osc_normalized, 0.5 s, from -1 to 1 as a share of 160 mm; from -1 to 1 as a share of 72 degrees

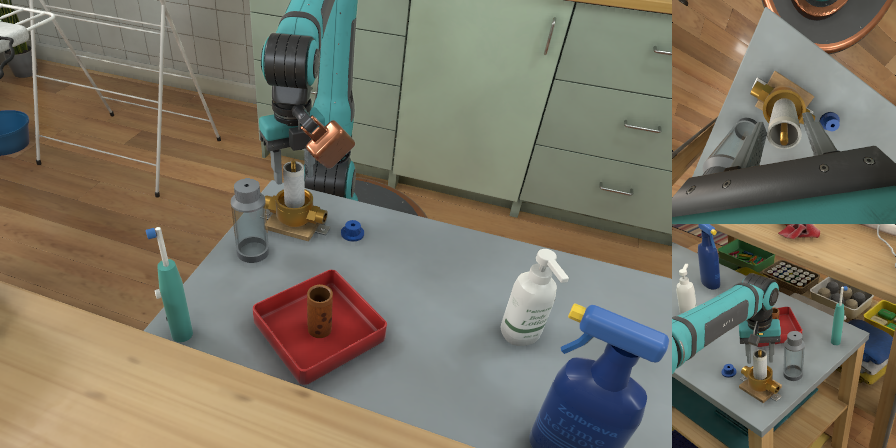R 409 202 122, 0 0 -100, -90 44 0, 52. Camera 1043 818 713, -61 -49 -63, -64 77 2

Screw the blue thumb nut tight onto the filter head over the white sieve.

[-0.016, 0.037, 0.303, 0.000, 0.001, 0.052, 0.00]
